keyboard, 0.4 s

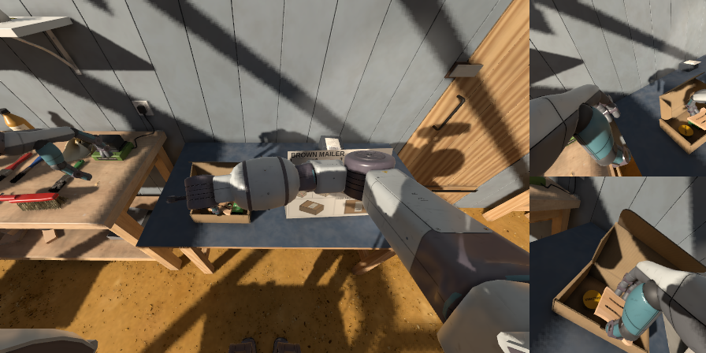R -184 602 394, 1 100 0, 2 0 100, 55, tips 22 19 154, 30 95 155, 6 94 154. L -524 382 391, 27 96 9, -17 14 -98, 69, tips 22 -13 154, 30 -102 155, 6 -103 155. Base. Head 0 49. Camera 1516, 0 75 66, 100 0 0

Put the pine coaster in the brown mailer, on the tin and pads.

R> d1 f45 w29 x15 thumb -1 -1 -1
